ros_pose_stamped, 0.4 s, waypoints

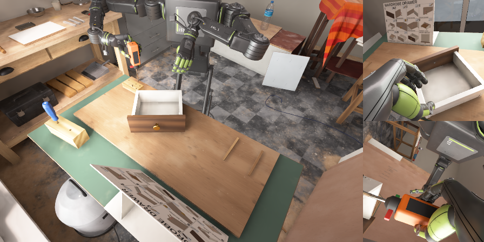R 359 -229 1083, 62 75 -25, -76 65 9, 36, tips 11 21 124, 24 70 125, 7 72 125, -10 43 56, -22 42 51. L 379 -15 1061, 12 -40 -91, -97 -25 -1, 36, tips 15 -21 124, 21 -73 126, 4 -72 125, -12 -73 122, -28 -75 109. Base. Camera 1182 199 1594, -65 -14 -74, -23 97 1
right_pose: {position: {x: 0.3594, y: -0.2286, z: 1.0829}, orientation: {x: -0.305, y: 0.728, z: 0.286, w: 0.543}}
right_gripper: {position: 0.0356}
right_thumb: {thumb_x: 0.0109, thumb_y: 0.0206, thumb_z: 0.1240}
right_index: {index_x: 0.0241, index_y: 0.0705, index_z: 0.1251}
right_middle: {middle_x: 0.0066, middle_y: 0.0719, middle_z: 0.1249}
right_ring: {ring_x: -0.0105, ring_y: 0.0431, ring_z: 0.0558}
right_little: {little_x: -0.0220, little_y: 0.0420, little_z: 0.0507}
left_pose: {position: {x: 0.3795, y: -0.0152, z: 1.0609}, orientation: {x: 0.773, y: -0.598, z: 0.173, w: 0.126}}
left_gripper: {position: 0.0363}
left_thumb: {thumb_x: 0.0152, thumb_y: -0.0212, thumb_z: 0.1243}
left_index: {index_x: 0.0207, index_y: -0.0728, index_z: 0.1255}
left_middle: {middle_x: 0.0039, middle_y: -0.0723, middle_z: 0.1252}
left_ring: {ring_x: -0.0122, ring_y: -0.0729, ring_z: 0.1217}
left_little: {little_x: -0.0276, little_y: -0.0750, little_z: 0.1089}
base: {forward: 0.0000, left: 0.0000, turn_left: 0.000}

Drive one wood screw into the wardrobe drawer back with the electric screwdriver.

right_pose: {position: {x: 0.3503, y: -0.2550, z: 1.0818}, orientation: {x: -0.282, y: 0.734, z: 0.273, w: 0.555}}
right_gripper: {position: 0.0205}
right_thumb: {thumb_x: 0.0167, thumb_y: 0.0594, thumb_z: 0.1101}
right_index: {index_x: 0.0216, index_y: 0.0504, index_z: 0.1192}
right_middle: {middle_x: 0.0052, middle_y: 0.0530, middle_z: 0.1177}
right_ring: {ring_x: -0.0102, ring_y: 0.0428, ring_z: 0.0557}
right_little: {little_x: -0.0215, little_y: 0.0416, little_z: 0.0509}
left_pose: {position: {x: 0.3791, y: -0.0148, z: 1.0585}, orientation: {x: 0.773, y: -0.598, z: 0.172, w: 0.126}}
left_thumb: {thumb_x: 0.0150, thumb_y: -0.0202, thumb_z: 0.1241}
left_index: {index_x: 0.0207, index_y: -0.0734, index_z: 0.1254}
left_middle: {middle_x: 0.0039, middle_y: -0.0722, middle_z: 0.1252}
left_ring: {ring_x: -0.0122, ring_y: -0.0731, ring_z: 0.1217}
left_little: {little_x: -0.0277, little_y: -0.0750, little_z: 0.1089}
